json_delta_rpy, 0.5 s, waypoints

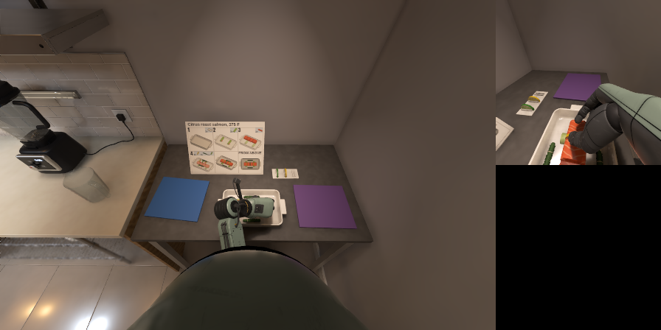R 525 -66 968, 58 -5 -81, -15 -99 -4, 9, tips 19 36 149, 21 76 150, 8 52 88, -14 48 80. Base. Head 0 50. Camera 107 0 1724, 64 0 -77, 0 -100 0

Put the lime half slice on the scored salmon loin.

{"arm": {"position": {"x": 10.2, "y": -4.9, "z": 3.1}, "rotation": {"roll": -0.1, "pitch": 0.0, "yaw": 0.5}, "grip": 0.12, "thumb": {"thumb_x": 0.0, "thumb_y": -5.0, "thumb_z": 0.0}, "index": {"index_x": -1.0, "index_y": 4.0, "index_z": 0.0}, "middle": {"middle_x": -0.3, "middle_y": 0.1, "middle_z": 0.7}, "ring": {"ring_x": 0.0, "ring_y": -0.1, "ring_z": 0.3}}, "head": {"pan": 0.1, "tilt": 0.0}}
